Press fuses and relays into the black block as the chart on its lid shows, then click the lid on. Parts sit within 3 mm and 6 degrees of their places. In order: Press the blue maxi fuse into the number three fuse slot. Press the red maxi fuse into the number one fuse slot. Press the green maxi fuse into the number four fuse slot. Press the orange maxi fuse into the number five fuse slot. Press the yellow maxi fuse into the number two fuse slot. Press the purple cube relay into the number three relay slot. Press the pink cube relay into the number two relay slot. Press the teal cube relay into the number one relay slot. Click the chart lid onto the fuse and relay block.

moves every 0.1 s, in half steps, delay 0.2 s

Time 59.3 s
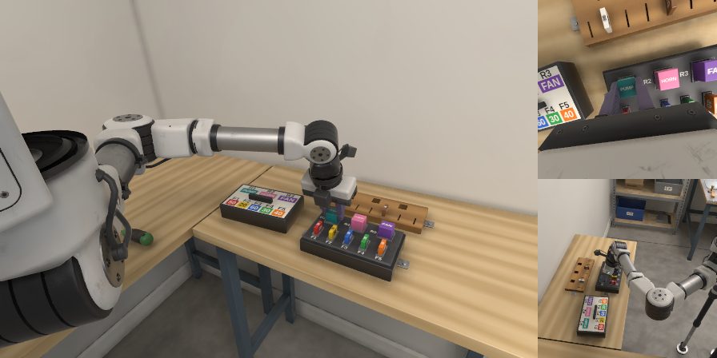C529 R529608403518594529585500447027e429546387

hold
hold
hold
hold
R500492500
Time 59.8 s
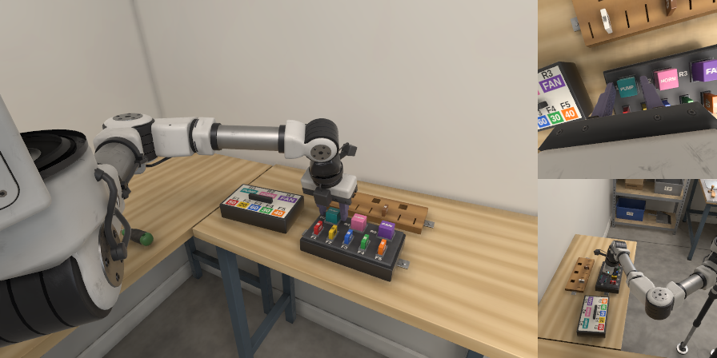C529 R529607403518594529585501447044e429546387

R497474501
R481460510
R454458528500498500500
R430466540500496500540
R414480548500496500540
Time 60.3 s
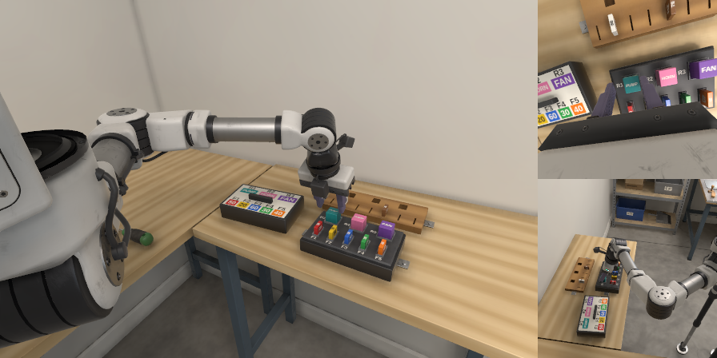C529 R527601404517594529585501447044e428543387

R410490552498496499540
R407494553497494501540
R407496553499494502538
R409496554499494502500e438510468
R416502549
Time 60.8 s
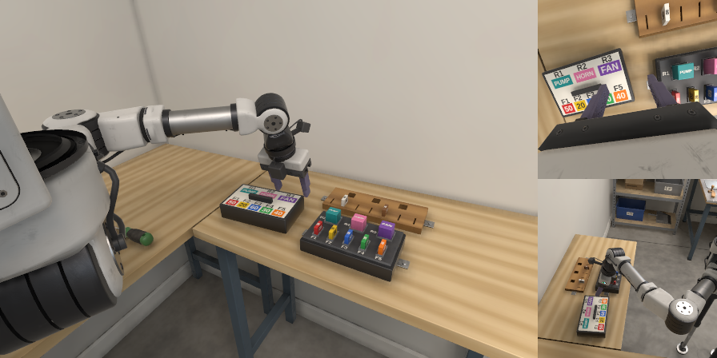C529 R503597418516594529587500451075e408541380

R429512542498496499500
R449520530500496500500
R474522516499496502500
R490520506
hold
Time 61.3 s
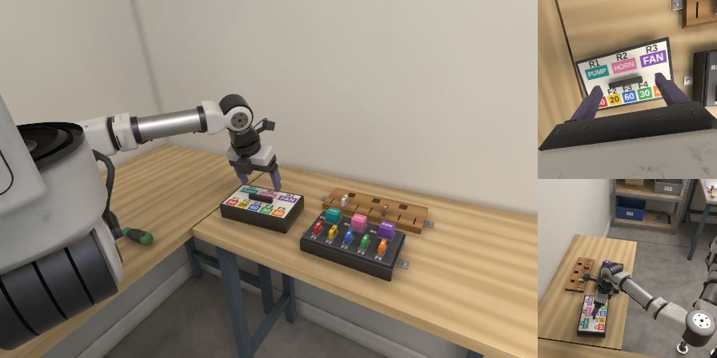C529 R484599429515595528589500454092e395543373

hold
hold
hold
R500514500
R499528502
R499536502
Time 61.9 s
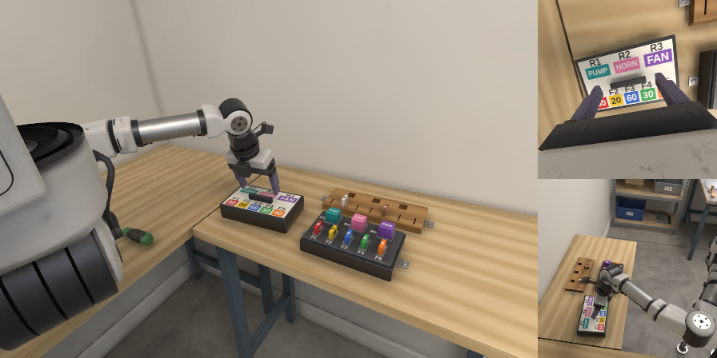C529 R484601429514595528589500455092e395544373

R498534499500500500460
R500522500502500501460
R500512500500500500460
R500506500
R500502500500500500460
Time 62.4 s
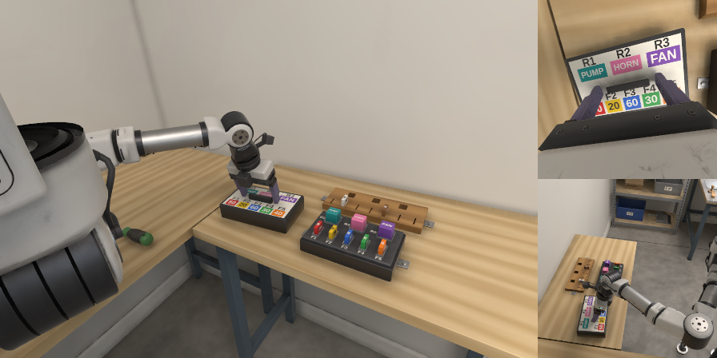C529 R484608429514595529589501455092e395548373

R500502500500500500490
R500502500500500500490
R500502500500500500490
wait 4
R500488500
R500470500
R504446497
R511428492
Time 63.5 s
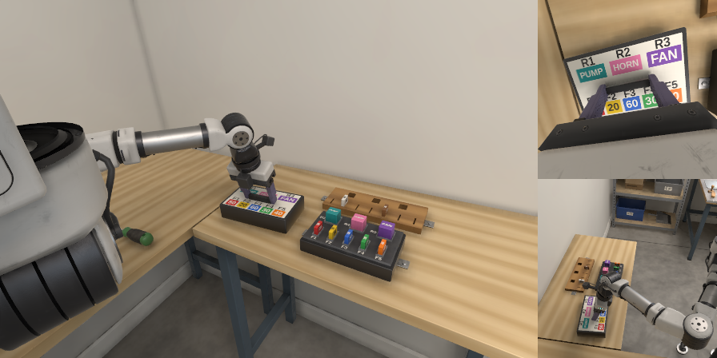C529 R484608429514595528589501455071e395548373

R527422478
R545428465500502500500
R563452452500504500500e538478522
R575478442500504500500e547490527
R581494438500504500500e551494528
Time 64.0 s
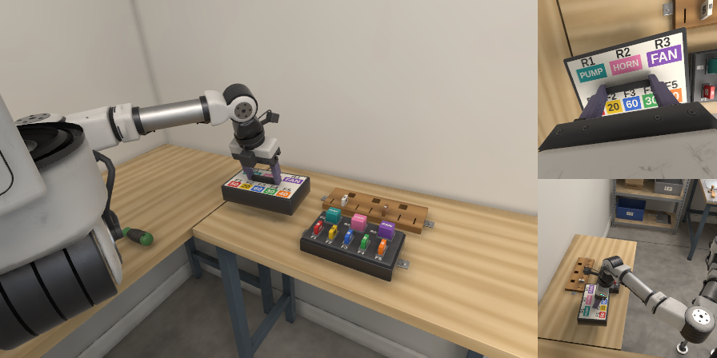C529 R489591425514595528589500454071e398539375

R582496437
R581500434500504500500
R582500437500504500500
R581500438500504500500
R580500438500504500500
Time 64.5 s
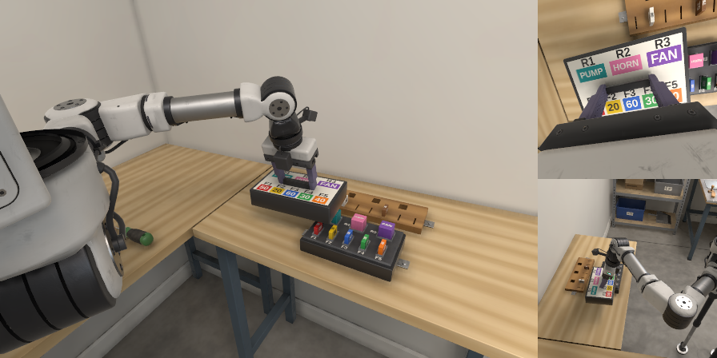C529 R511588408515595528587501451071e413536382

R576502440501506498500
R571506445
R556518457498502499500
R538528470498502499500
R519528485
